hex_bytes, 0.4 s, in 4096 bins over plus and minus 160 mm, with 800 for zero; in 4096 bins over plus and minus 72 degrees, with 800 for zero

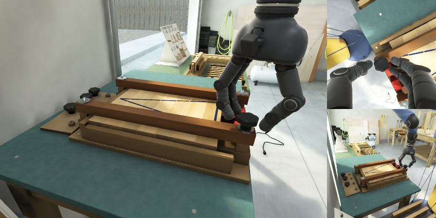R 172 183 328, 0 100 0, -66 0 75, 46, tips 0 -35 177, 15 33 178, -15 33 178. Base. Camera 310, 0 46 89, 100 -1 0

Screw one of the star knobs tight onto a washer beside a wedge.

7BB7DF801803803824E998008A77FE800764806800766801800800800
